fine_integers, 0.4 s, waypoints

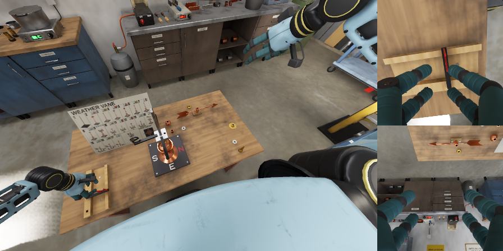R 454 -398 552, 62 0 -79, 0 100 0, 65, tips 19 -41 131, 19 41 131, -19 40 131, -19 -40 131. L 344 386 126, -1 -1 -100, -99 14 1, 21, tips 19 18 131, 19 -19 131, -19 -18 131, -19 18 131. Base. Camera 118 -24 783, 51 -18 -84, -34 -94 0
45397,-39758,55222,-36,24786,-16,6534,1877,-4077,13096,1857,4077,13120,-1857,4004,13082,-1857,-3978,13063,34410,38643,12570,20508,-23682,5,2066,1852,1813,13072,1857,-1873,13126,-1857,-1833,13061,-1857,1824,13135,0,0,0

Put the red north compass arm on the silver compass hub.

45399,-39810,55207,-32,24784,-21,6478,1877,-4096,13091,1857,4080,13044,-1857,3905,13085,-1857,-3883,13086,33709,40055,9850,22305,-22086,-36,2010,1843,1842,13043,1857,-1953,13031,-1857,-1905,13056,-1857,1817,13139,2,1,-5
